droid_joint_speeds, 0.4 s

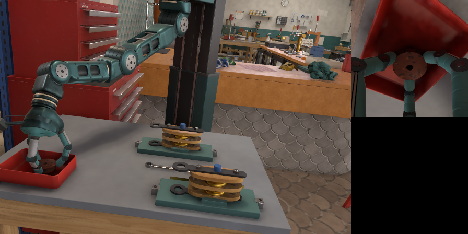R joints -7 61 33 20 -59 148, 714 114 879, 0 0 -100, -83 -56 0, 49, tips 0 -32 152, 29 17 152, -28 16 152. Torso joints 626. Base. Camera 1049 779 1277, -76 -56 -33, -62 78 10

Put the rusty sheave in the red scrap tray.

[0.00, -0.01, -0.01, 0.00, 0.02, -0.01, 0.77, 0.000, -0.003, 0.000, 0.000, 0.000, 0.000, 0.000, 0.000, 0.000, 0.000, 0.000, 0.000, 0.000]
